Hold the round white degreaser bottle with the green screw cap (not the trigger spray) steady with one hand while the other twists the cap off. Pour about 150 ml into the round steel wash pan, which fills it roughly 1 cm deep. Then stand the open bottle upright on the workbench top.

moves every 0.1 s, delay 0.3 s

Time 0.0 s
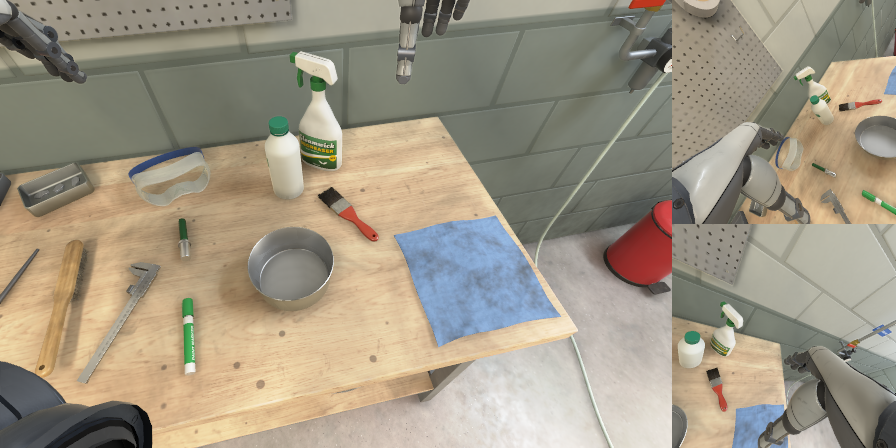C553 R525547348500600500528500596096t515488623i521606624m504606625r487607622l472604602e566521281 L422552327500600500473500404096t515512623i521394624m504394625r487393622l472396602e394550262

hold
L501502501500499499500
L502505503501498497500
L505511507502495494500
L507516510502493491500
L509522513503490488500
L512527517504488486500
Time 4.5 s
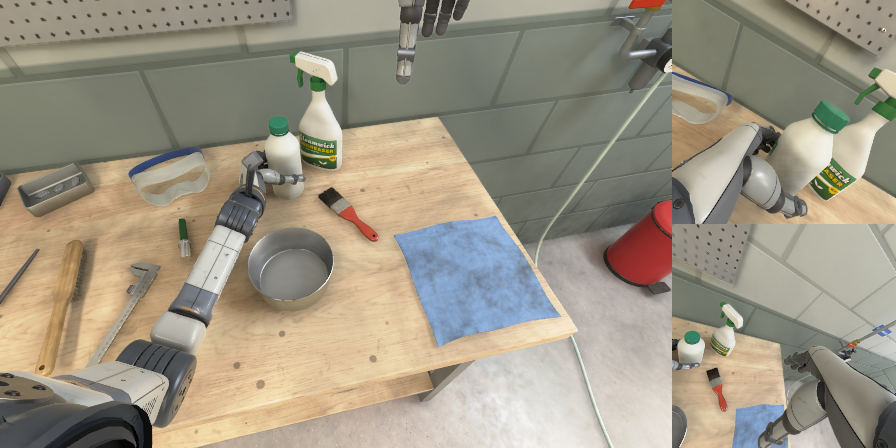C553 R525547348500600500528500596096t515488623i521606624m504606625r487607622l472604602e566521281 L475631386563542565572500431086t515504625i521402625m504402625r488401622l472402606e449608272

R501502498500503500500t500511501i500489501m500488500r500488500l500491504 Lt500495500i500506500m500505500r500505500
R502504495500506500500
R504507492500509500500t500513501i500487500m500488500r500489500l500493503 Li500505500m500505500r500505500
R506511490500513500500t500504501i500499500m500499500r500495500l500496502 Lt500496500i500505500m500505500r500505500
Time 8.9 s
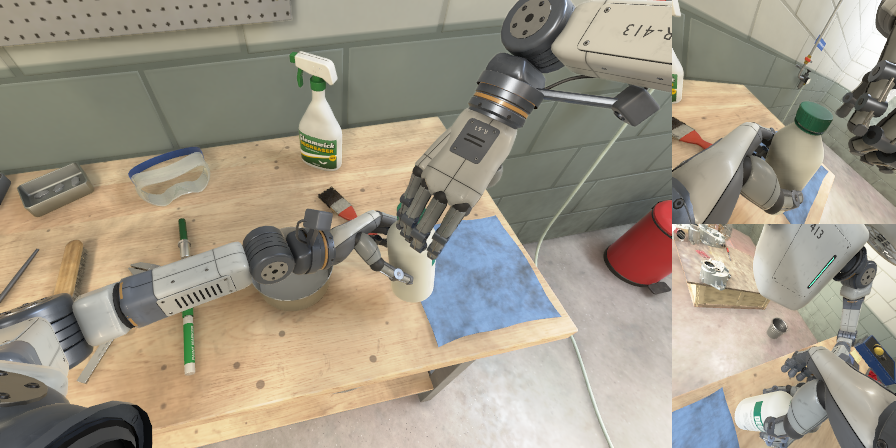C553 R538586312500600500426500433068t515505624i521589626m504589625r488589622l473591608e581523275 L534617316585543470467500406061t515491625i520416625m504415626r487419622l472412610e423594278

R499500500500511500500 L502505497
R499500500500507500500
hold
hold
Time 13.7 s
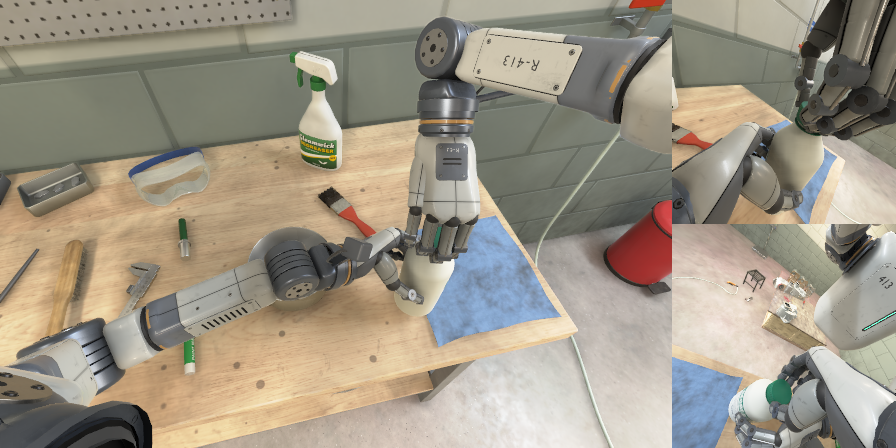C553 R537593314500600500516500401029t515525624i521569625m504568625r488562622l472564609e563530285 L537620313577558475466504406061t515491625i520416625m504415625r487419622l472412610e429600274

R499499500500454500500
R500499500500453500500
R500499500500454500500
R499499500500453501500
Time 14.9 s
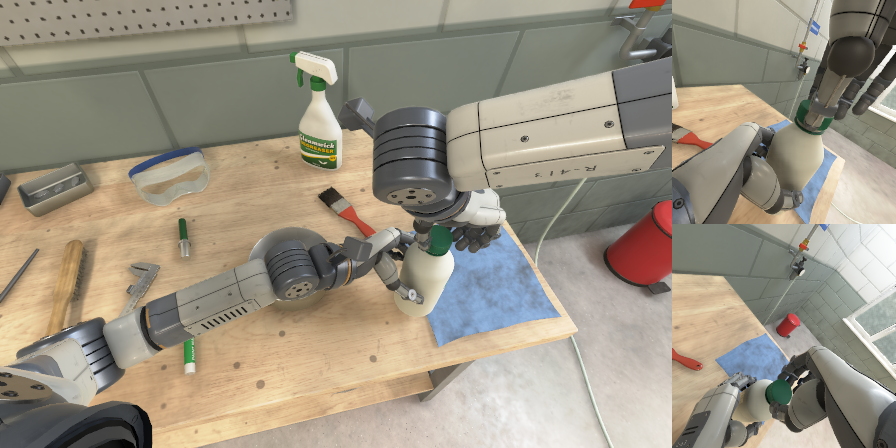C553 R537592314500600500574500567029t515525624i521569625m504568625r488562622l472564609e577518275 L537620313577558475466504406061t515491625i520416625m503415625r487419622l472412610e429600274

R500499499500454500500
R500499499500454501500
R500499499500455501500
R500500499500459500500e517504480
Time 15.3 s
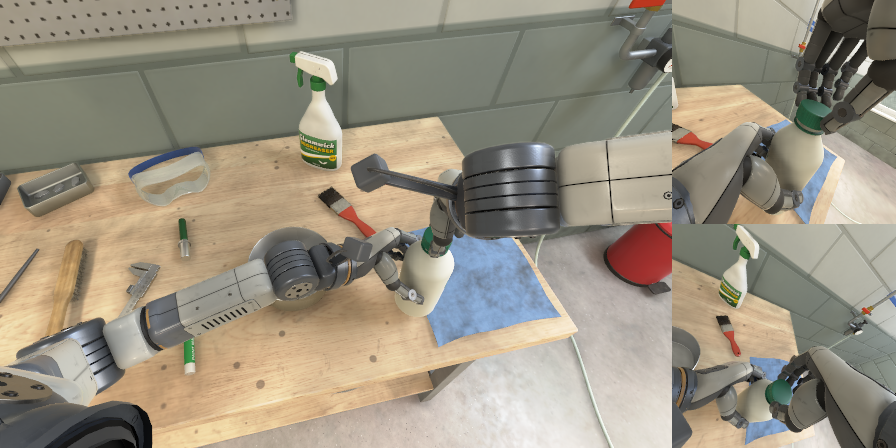C553 R537592314501600500513500599029t515525624i521569625m504568625r488562622l472564609e593520264 L537620313577558475466504406061t515491625i520416625m504415625r487419622l472412610e429600274

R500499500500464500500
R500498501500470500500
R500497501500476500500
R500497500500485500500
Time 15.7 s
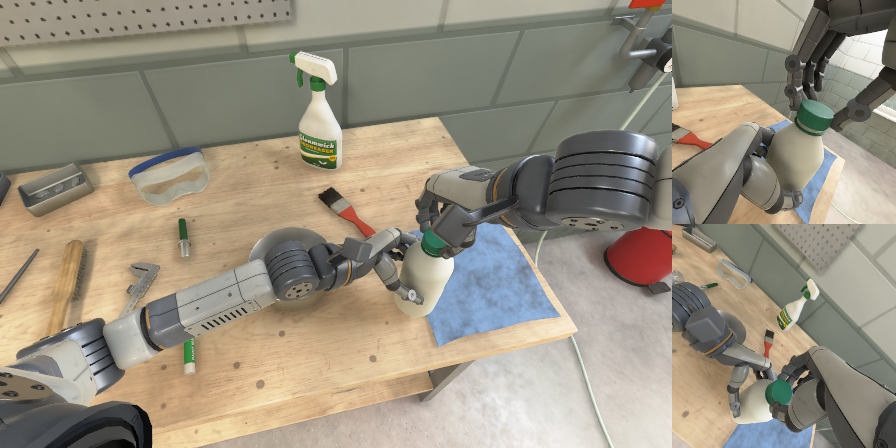C553 R537592314500600500453500588029t515525624i521569625m504568625r488562622l472564609e601522255 L537620313577558475466504406061t515491625i520416625m504415625r487419622l472412610e429600274

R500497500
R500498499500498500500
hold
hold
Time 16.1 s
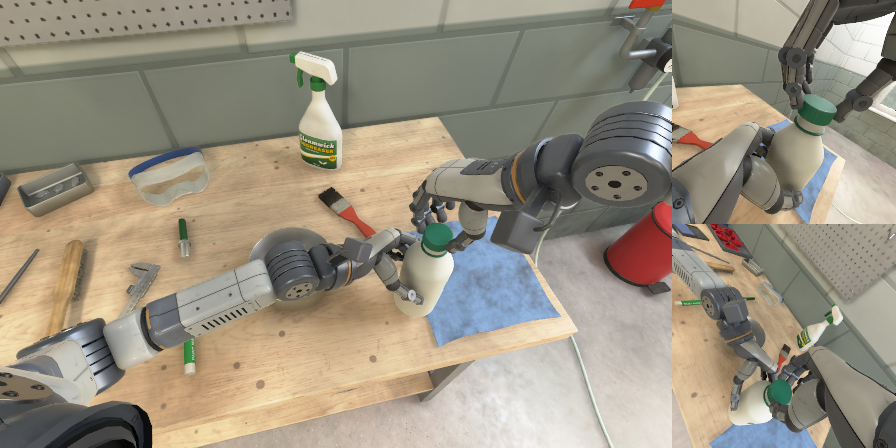C553 R537591314500600500434500575029t515525624i521569625m504568625r488562622l472564609e603524254 L537621313577558475466504406061t515491625i520416625m504415625r487419622l472412610e429600274

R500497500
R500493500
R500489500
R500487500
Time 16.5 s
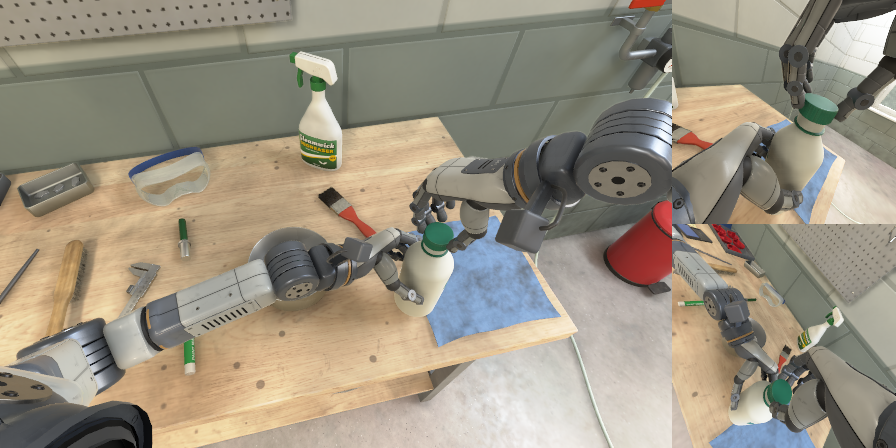C553 R537590314500600500433500574029t515525624i521569625m504568625r488562622l472564609e603524254 L537621313577558475466504406061t515491625i520416625m504415625r487419622l472412610e429600274

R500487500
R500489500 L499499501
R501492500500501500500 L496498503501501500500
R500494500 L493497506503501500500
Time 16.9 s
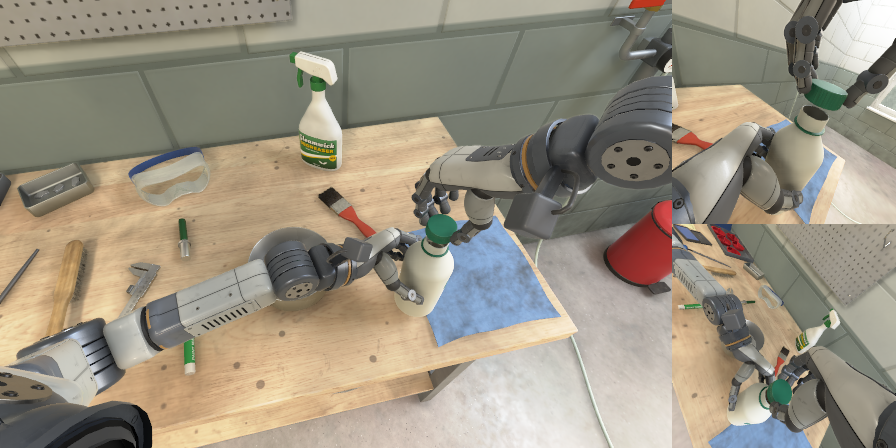C553 R537585314500600500433500574029t515525624i521569625m504568625r488562622l472564609e603523253 L537621313577558475466504406061t515491625i520416625m504415625r487419622l472412610e429600274

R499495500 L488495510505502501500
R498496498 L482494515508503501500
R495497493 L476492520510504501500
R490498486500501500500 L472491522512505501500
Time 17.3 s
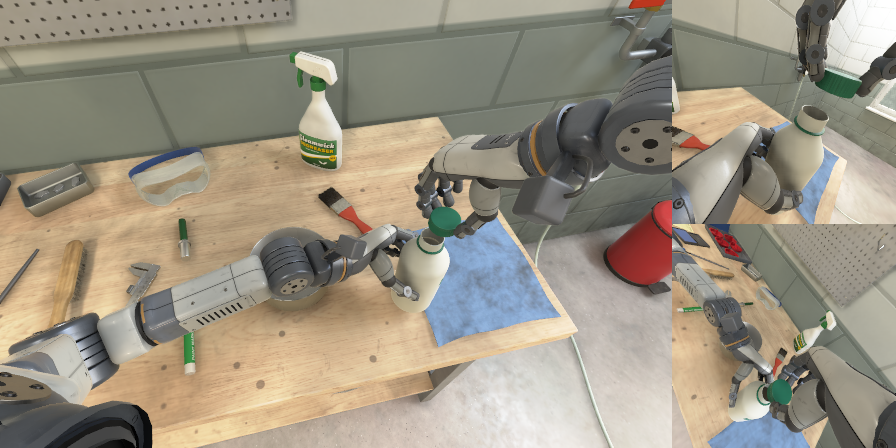C553 R537582314500600500434500575029t515525624i521569625m504568625r488562622l472564609e603522252 L534620316577560476465508407061t515491625i520416625m504415625r487419622l472412610e426597276

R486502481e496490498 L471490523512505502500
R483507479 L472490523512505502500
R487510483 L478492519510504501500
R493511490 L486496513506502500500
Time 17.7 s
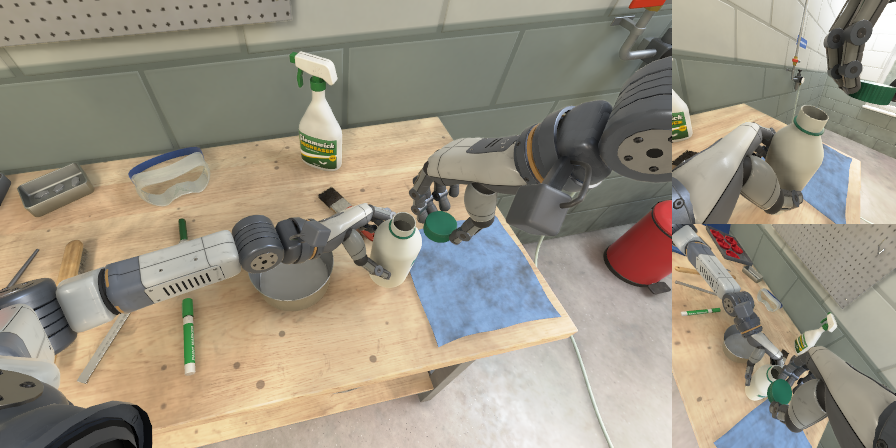C553 R533582308500600500435500576029t515525624i521569625m504568625r488562622l472564609e602519251 L522617325574565481458522412061t515491625i520416625m503415625r487419622l472412610e416584282

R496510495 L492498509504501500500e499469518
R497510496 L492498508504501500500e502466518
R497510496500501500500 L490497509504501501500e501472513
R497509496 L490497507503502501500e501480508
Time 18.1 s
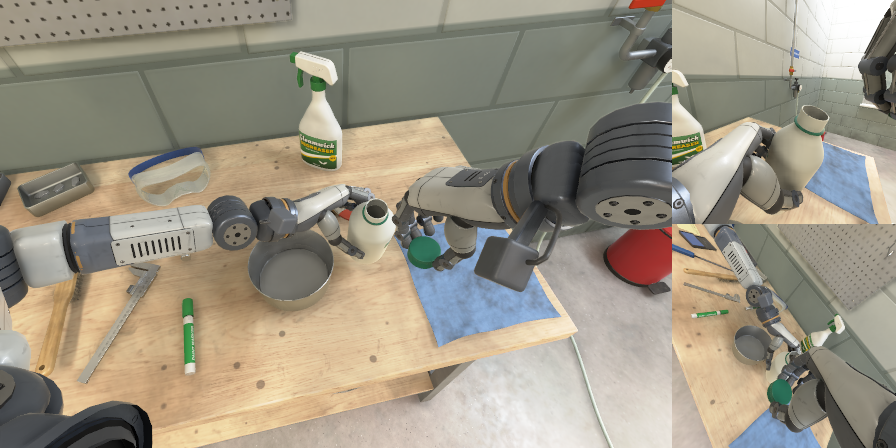C553 R529586303500600500435500576029t515525624i521569625m504568625r488562622l472564609e601518253 L516615332572568485454531417061t515491625i520416625m503415625r487419622l472412610e413569290

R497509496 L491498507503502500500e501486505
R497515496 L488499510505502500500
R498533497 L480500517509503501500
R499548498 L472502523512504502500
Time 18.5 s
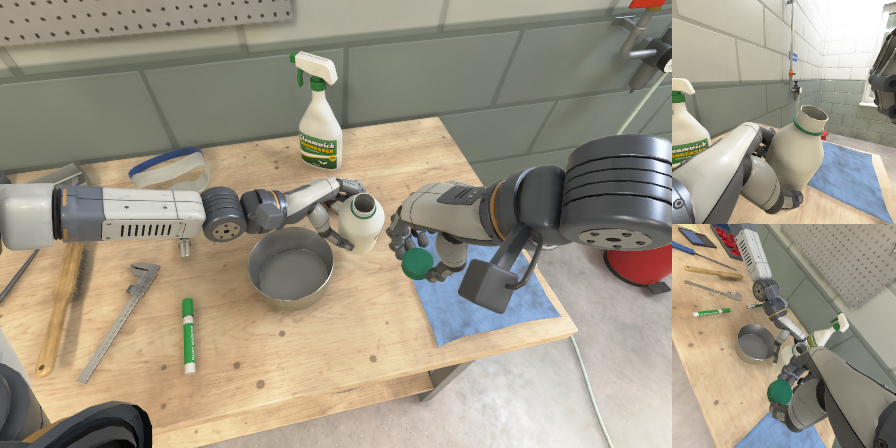C553 R528591302500600500435500576029t515525624i521569625m504568625r488562622l472564609e601520254 L510614336571569488451536420061t515491625i520416625m503415625r487419622l472412610e413559294

R499553499e500538517 L469506526514505502500
R499554499500501500500e499541515 L468508527514506502500
R499552500e500545510 L469508525513506502500
R500551500 L472507523513505501500
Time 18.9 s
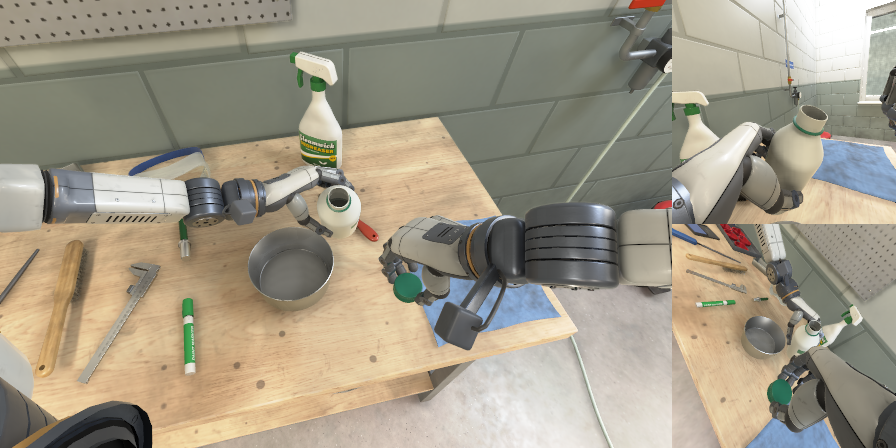C553 R527609301500600500435500576029t515525624i521569625m504568625r488562622l472564609e601532261 L500616345569572495446547430061t515491625i520416625m503415625r487419622l472412610e414555296

R500547500e501550497 L476507519511504501500
R500540500e501546492 L481504516508503501500
R501533499 L487503511506502501500
R500525499 L492502506504501500500
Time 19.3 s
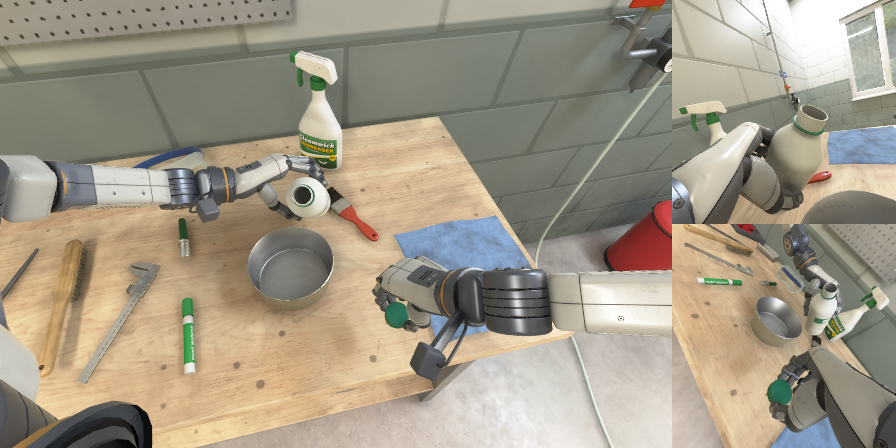C553 R527631301500600499436501577029t515525624i521569625m504568625r488562622l472564609e600552264 L487620355568574503440557444061t515491625i520416625m503415625r487419622l472412610e417556298

R499516500 L496500503502500500500
R500509500e500510496
hold
hold
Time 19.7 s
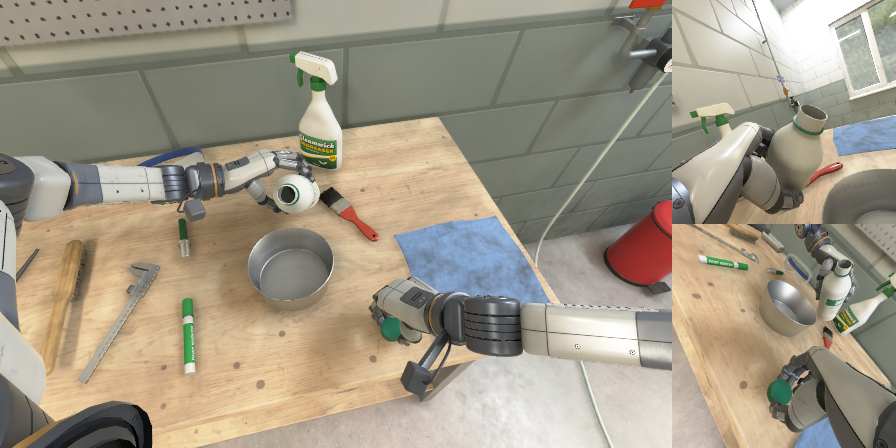C553 R527643301501600500436501577029t515525624i521569625m504568625r488562622l472564609e599563262 L483621359567574506439560449061t515491625i520416625m503415625r487419622l472412610e419558299

hold
hold
R500502500
R500504500
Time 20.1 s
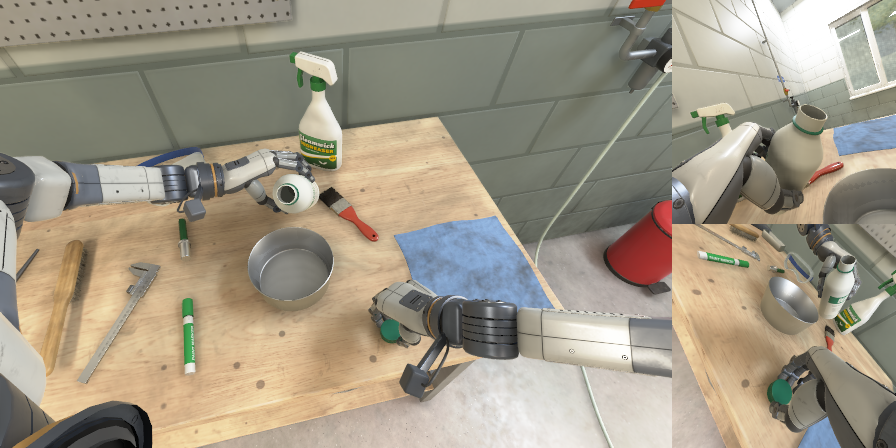C553 R527644301501600500436501577029t515525624i521569625m504568625r488562622l472564609e599565261 L483621359567574506439560449061t515491625i520416625m503415625r487419622l472412610e419558299

R499505500
R500506500
R500506500
R500499499 Lt501466494m501510498
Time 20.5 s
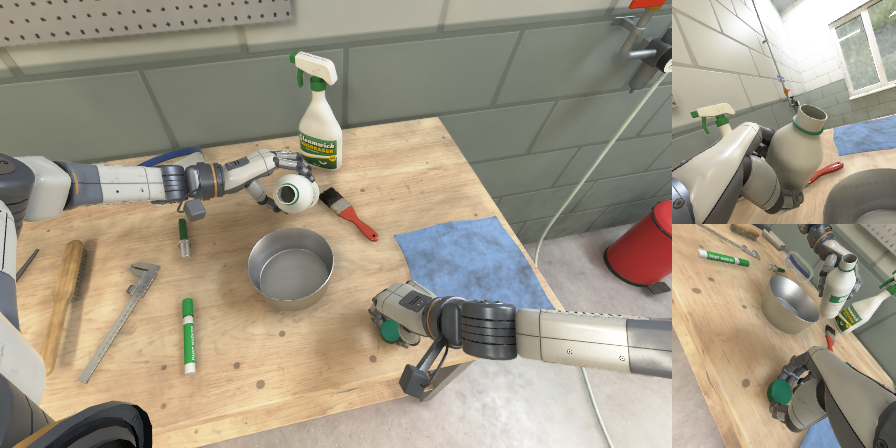C553 R527645301501600500436501577029t515525624i521569625m504568625r488562622l472564609e599565261 L483621359567574506439560449061t515491625i520416625m503415625r487419622l472412610e419558299

R501499499
hold
hold
hold
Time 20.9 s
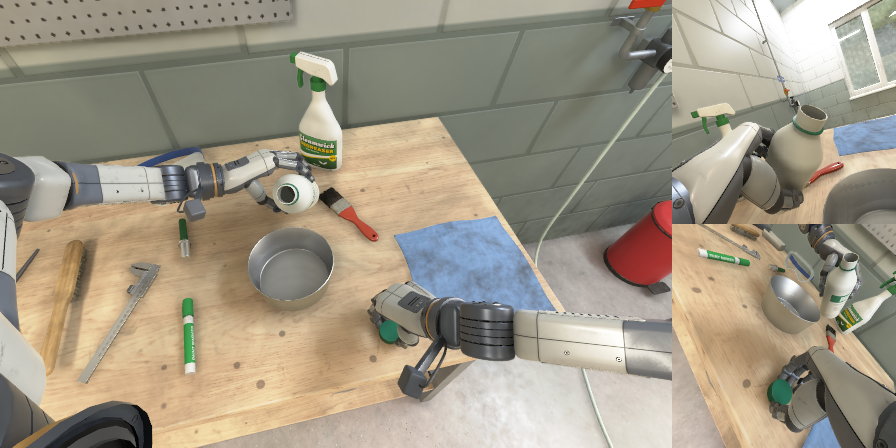C553 R527646301500600500436500577029t515525624i521569625m504568625r488562622l472564609e599566261 L483621359567574506439560449061t515491625i520416625m504415625r487419622l472412610e419558299

hold
Rt501521494i500486497m500492498 L500499500502500500500
Rt500506499i500496500m500498500 L500500500504499501500
Rt500499500i500501500m500501500r500501500l500501500 L499501499508499500500
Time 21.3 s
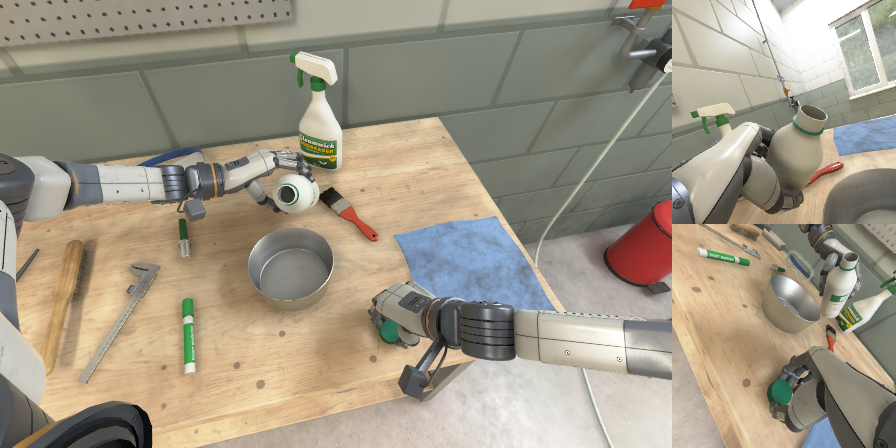C553 R527646301501600500436501577029t515525624i521569625m504568625r488562622l472564609e599566261 L483621359567574506439560449061t515491625i520416625m504415625r487419622l472412610e419558299

Rt500497500i499503500m500503500r500504500l500504500 L499502500511500499500
Rt500495499i499505499m500505499r500507500l500507500 L499504500515500499500
Rt500487500i500513500m500511500r500519500l499516501 L499506499519500499500
R500496500t500490500i500510500m500510500l500516500 L498506498520500499500
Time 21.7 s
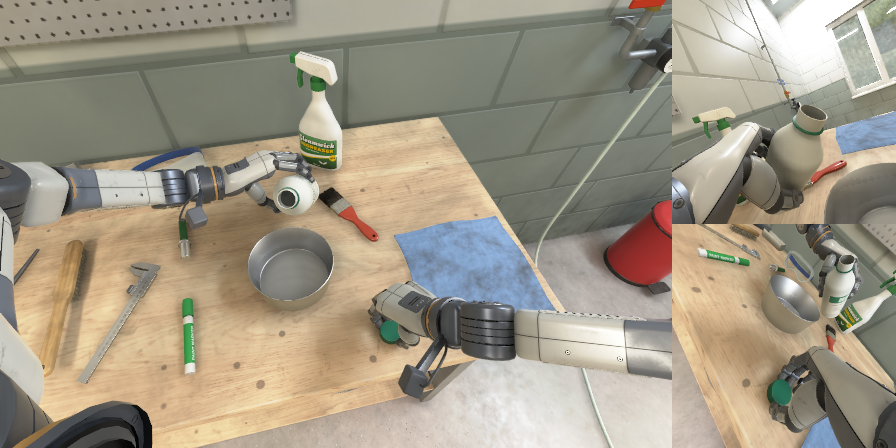C553 R527645301501600500436501577034t515522624i521571626m504570626r488563622l472565609e599566261 L483622359567573514439565455061t515491625i520416625m504415625r487419622l472412610e418560298

R500490500i500505500 L499504499520500499500
R500482500t500499500m500502500 L500500500520500499500
R500475499 L500497500519500499500
R500470499 L500495499517500499500
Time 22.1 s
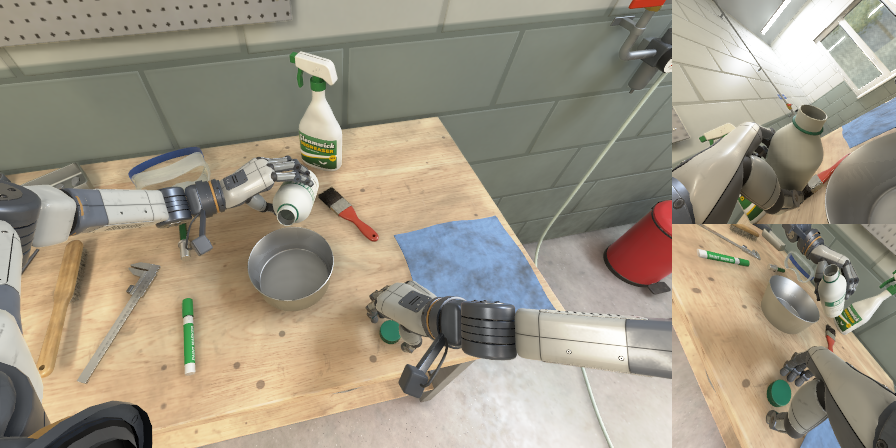C553 R527644301501600500436501577055t515512624i521582626m504581625r488581622l472583610e599564261 L483624359568565534440576475061t515491625i521416625m504415625r487419622l472412610e418566296

R501469500t500501500 L500496499514500499500t502464492i500521497m500511498r501504500
R500476500 L500497499510500499500
R500483500 L500497499507500499500
R500491500 L500498499504500500500
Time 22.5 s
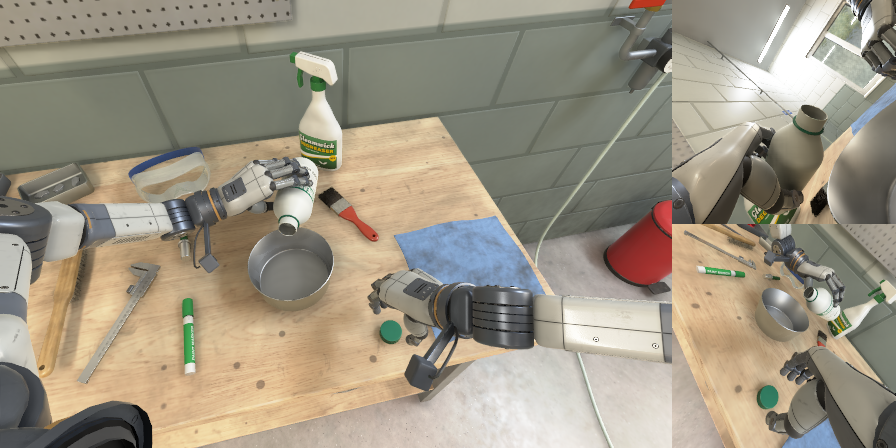C553 R527631301500600500436500577055t515512624i521582625m504581625r488582622l472584609e602556261 L483623360569553549442581495061t515491625i521416625m504416625r487419622l472412610e418570294

R500497500
L500499500501500500500
Lt502463492i500522497m500512498r500505499
hold
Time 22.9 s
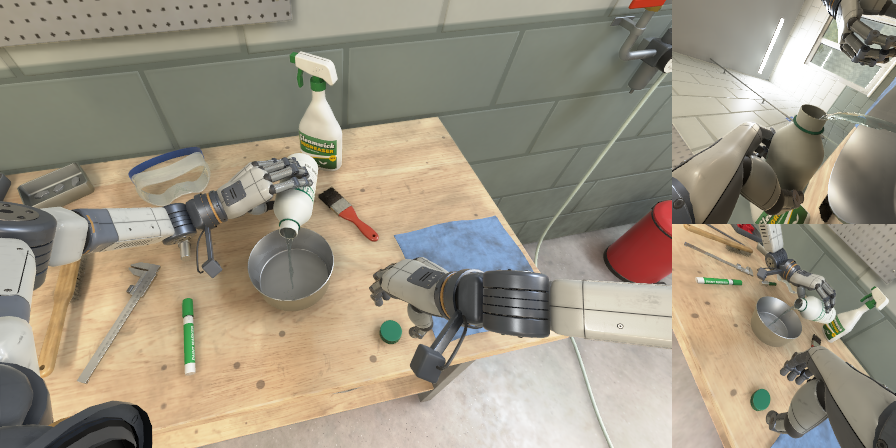C553 R527627301500600500436500577054t515512624i521582625m504581625r488582622l472584609e602553261 L483622360569549553442581501060t516491624i521416625m504416625r488420622l472412610e419571294

hold
hold
hold
hold
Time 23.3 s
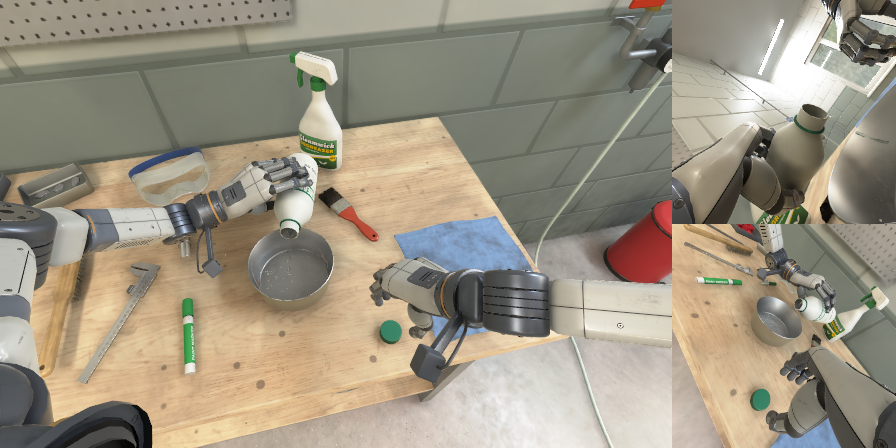C553 R527627301500600500436500577054t515512624i521582625m504581625r488582622l472584609e602553261 L483622360570548553442582502060t517492624i521416625m504416626r488421621l472412610e419571294

hold
hold
hold
hold
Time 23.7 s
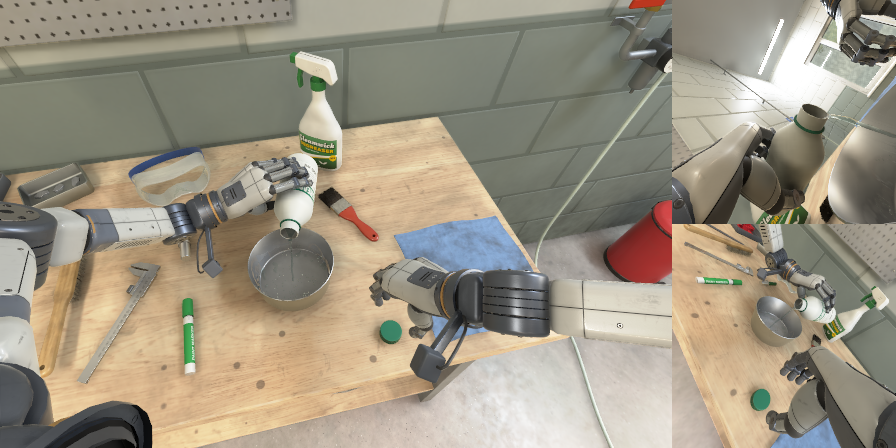C553 R527627301500600500436501577054t515512624i521582625m504581625r488582622l472584609e602553261 L483622360570548553442582501060t517492624i521416625m504417626r488421621l472412610e419571294

hold
hold
hold
hold
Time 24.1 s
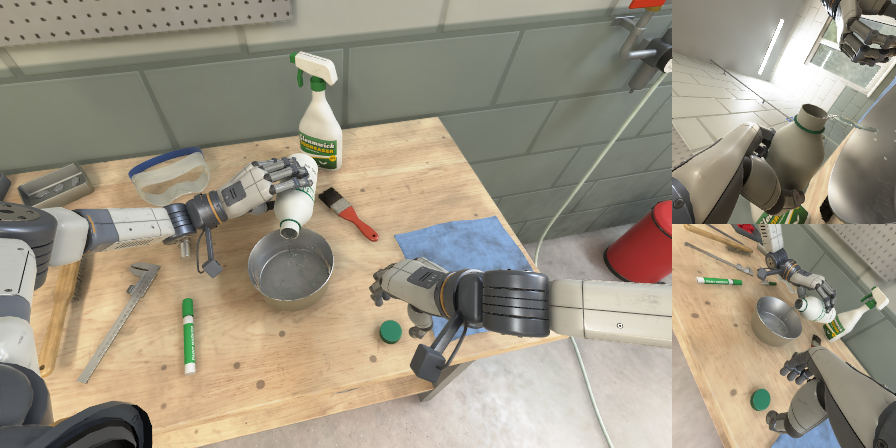C553 R527627301500600500436501577054t515512624i521582625m504581625r488582622l472584609e602553261 L483622360570548553442582501060t517492624i521416625m504417626r488421621l472412610e419571294

hold
hold
hold
hold
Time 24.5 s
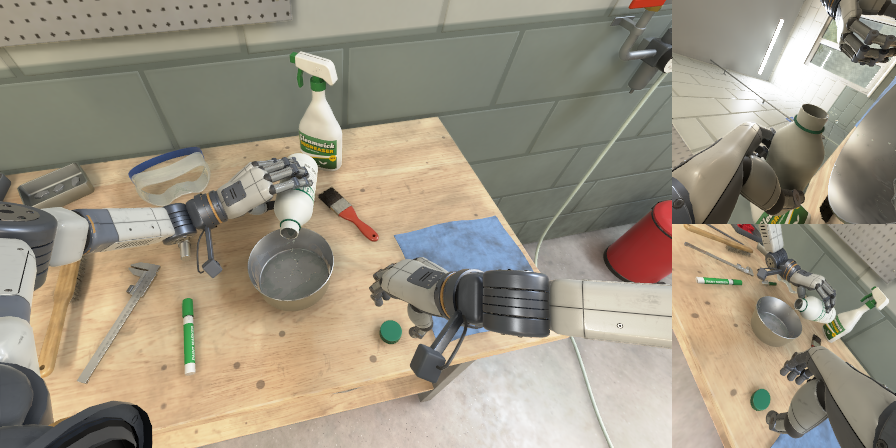C553 R527627301500600500436500577054t515512624i521582625m504581625r488582622l472584609e602553261 L483622360570548553442582501060t517492624i521416625m504417626r488421621l472412610e419571294

hold
hold
hold
L499499499501500500500
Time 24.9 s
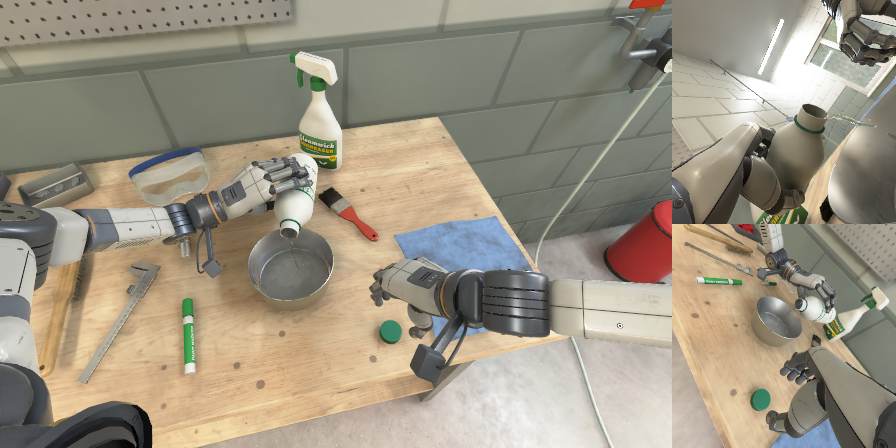C553 R527627301500600500436500577054t515512624i521582625m504581625r488582622l472584609e602553261 L483622360570548553442582501060t517492624i521416625m504417626r488421621l472412610e419571294

hold
L500498500502500500500
L500498500
L500499499503501500500
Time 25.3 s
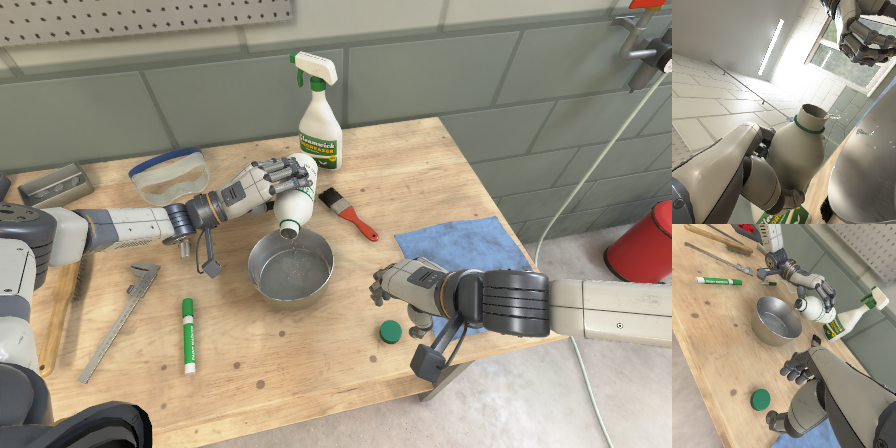C553 R527627301500600500436500577054t515512624i521582625m504581625r488582622l472584609e602553261 L483622360570548553442582502060t517492624i521416625m504417626r488421621l472412610e418571294

L500499499503500500500
L500498499502500500500
L500498499502500500500
L500498499503500500500
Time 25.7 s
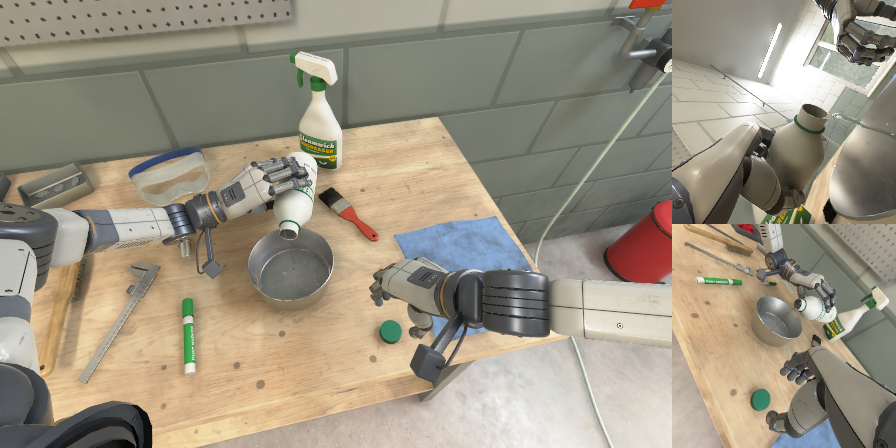C553 R527627301500600500436500577054t515512624i521582625m504581625r488582622l472584609e602553261 L483621360570546555442581505060t517492624i521416625m504417626r488421621l472412610e419572294

L500499499503500499500
L500499499503500499500
L500499499503500500500
L500498499502500500500
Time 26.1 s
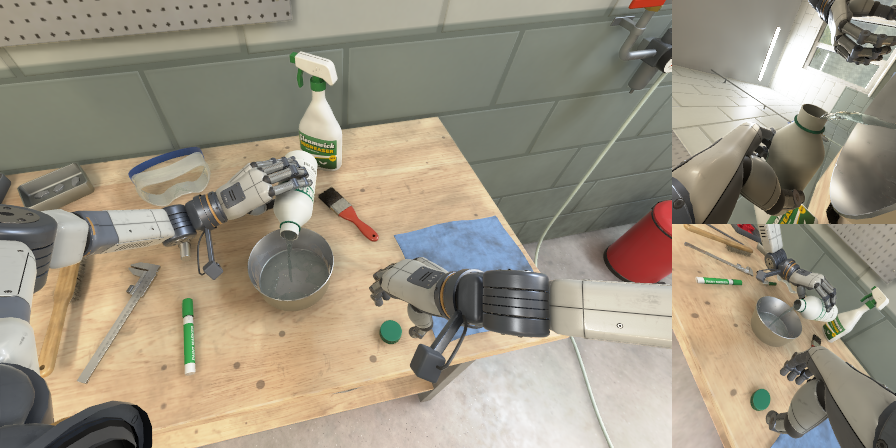C553 R527627301500600500436500577054t515512624i521582625m504581625r488582622l472584609e602553261 L483621359570543557443581508060t517492624i521416625m504417626r488421621l472412610e419572294

L500498499502500500500
L500498500502500500500
L500499500502500500500
hold
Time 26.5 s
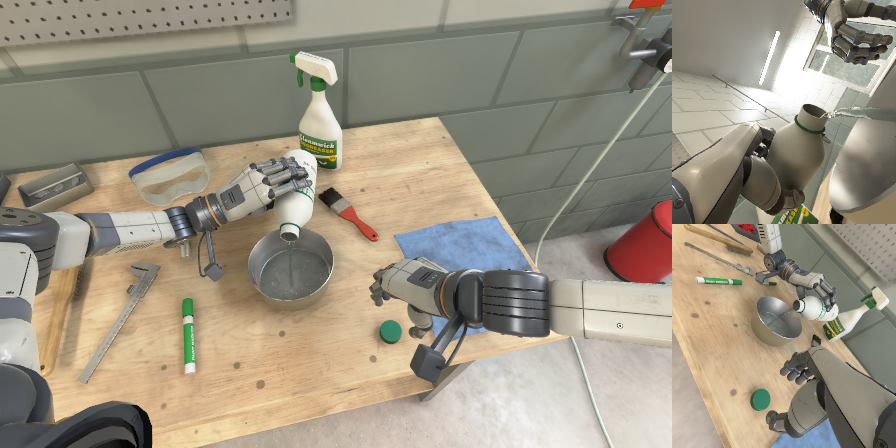C553 R527627301500600500436500577054t515512624i521582625m504581625r488582622l472584609e602553261 L483620359570541558443581511060t517492624i521416625m504417626r488421621l472412610e419573293

L500500499499500500500
L500501500495500500500
L500502502491500500500e501494504
L500503503487500501500
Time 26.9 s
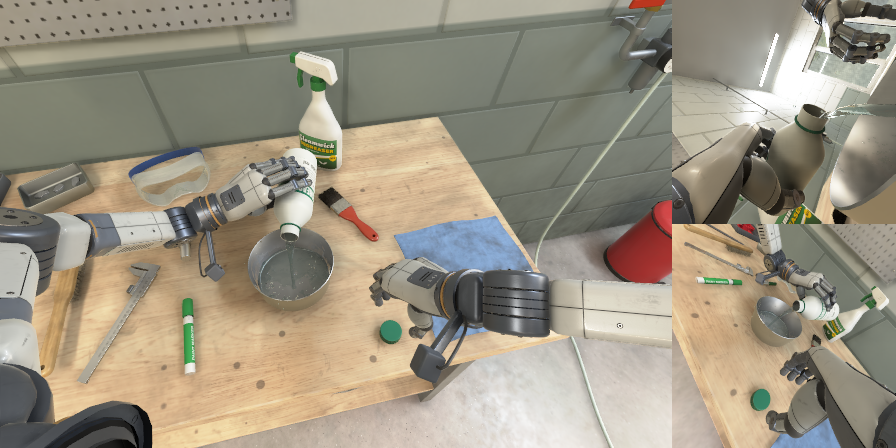C553 R527627301500600500436500577054t515512624i521582625m504581625r488582622l472584609e602553261 L483620359570540559443581512060t517492624i521416625m504417626r488421621l472412610e419573293

L500504503483500502500
L499505501479500501500
L499505500478500501500
L500502500478500502500
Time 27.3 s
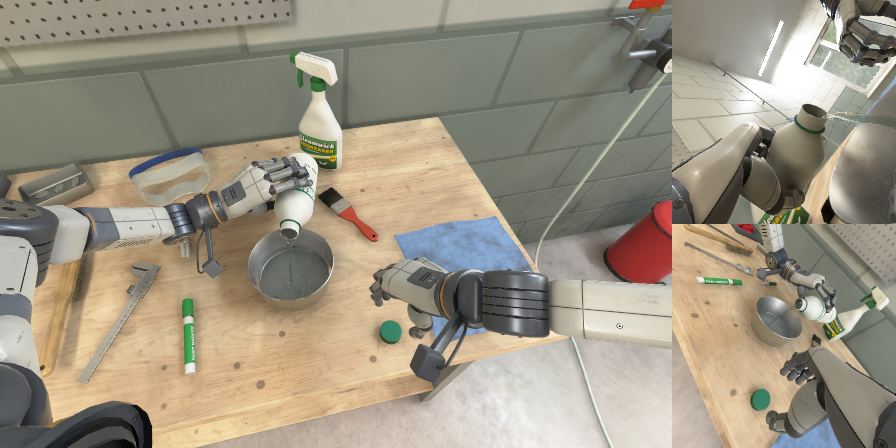C553 R527627301500600500436500577054t515512624i521582625m504581625r488582622l472584609e602553261 L483622360569552550441581497060t517492624i521416625m504417626r488421621l472412610e419570295

L501498500478500502500
L501494500479500501500
L500492501480500501500
L501492501482500501500
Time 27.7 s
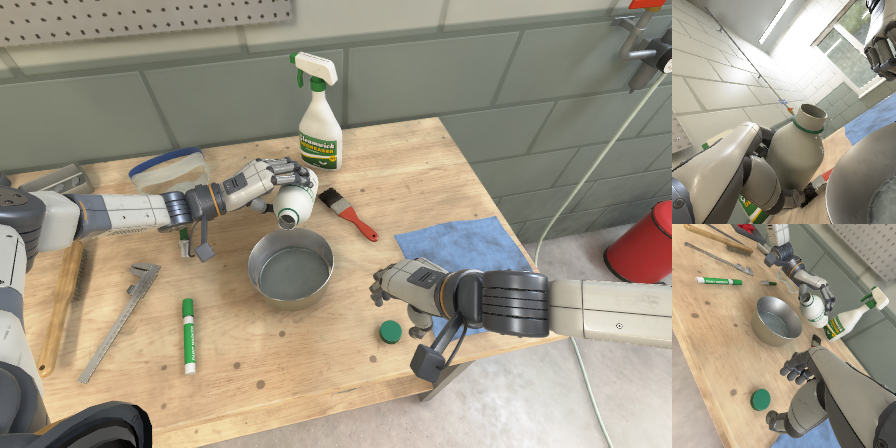C553 R527627301500600500436501577054t515512624i521582625m504581625r488582622l472584609e602553261 L483624359568567529440574470060t517492624i521416625m504416626r488421621l472412610e418565296

L501494500486500501500
L501497500491500500500
L500498500494500499500
hold
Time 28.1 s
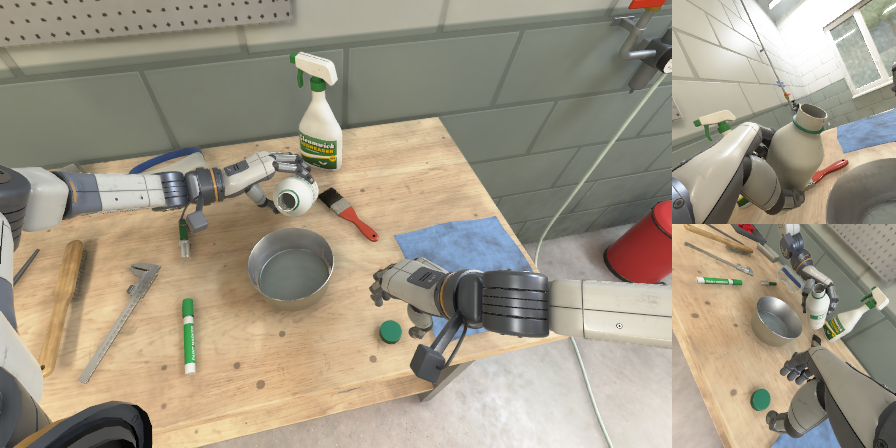C553 R527627301500600500436500577054t515512624i521582625m504581625r488582622l472584609e602553261 L483622359566574510438562452060t517492624i521416625m504416626r488421621l472412610e417560298

hold
hold
hold
hold
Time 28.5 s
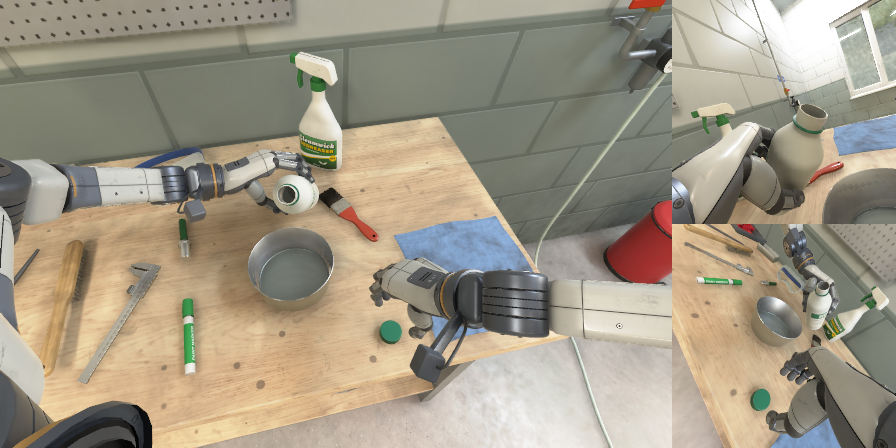C553 R527627301500600500436500577054t515512624i521582625m504581625r488582622l472584609e602553261 L483621358567574506439560448060t517492624i521416625m504416626r488421621l472412610e418559298

hold
hold
hold
L500499500502500500500
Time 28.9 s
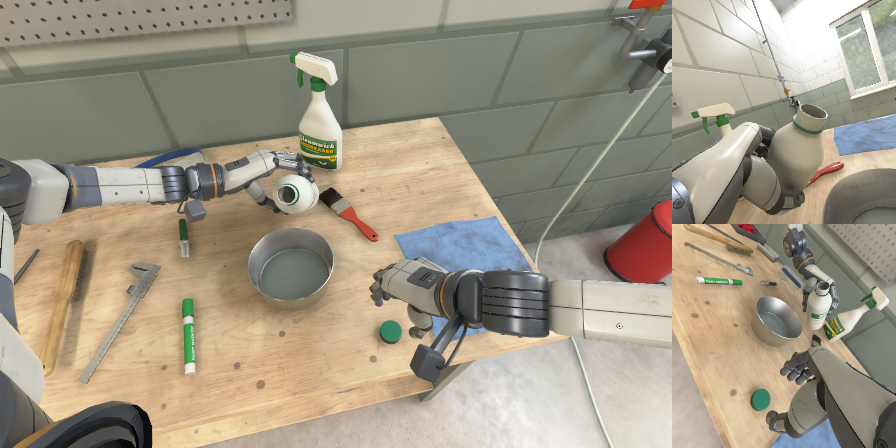C553 R527627301500600500436500577054t515512624i521582625m504581625r488582622l472584609e602553261 L483621359567574506439560448060t517492624i521416625m504416626r488421621l472412610e418559298

L500500500504500501500
L500501500507500500500
L499502500509500499500
L499504500513500499500
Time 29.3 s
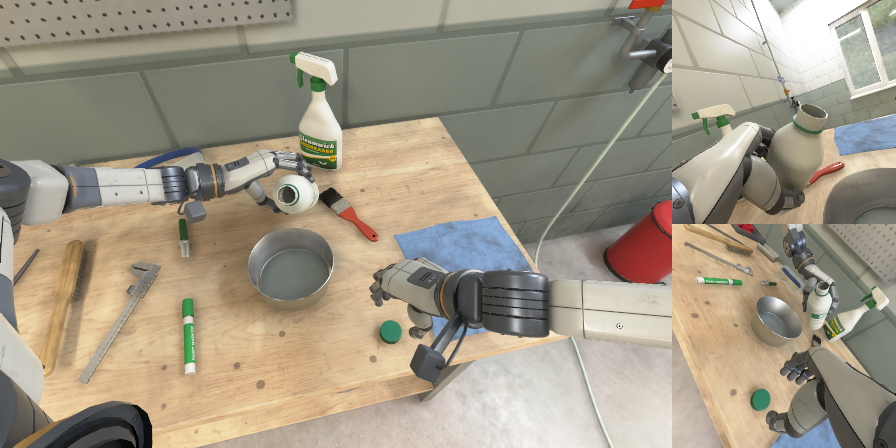C553 R527627301500600500436500577054t515512624i521582625m504581625r488582622l472584609e602553261 L483622359567574509438562451060t517492624i521416625m504416626r488421621l472412610e418559298

L499506499517500499500
L499507498518500499500e501511497
L499505498518500499500
L500501499519500499500
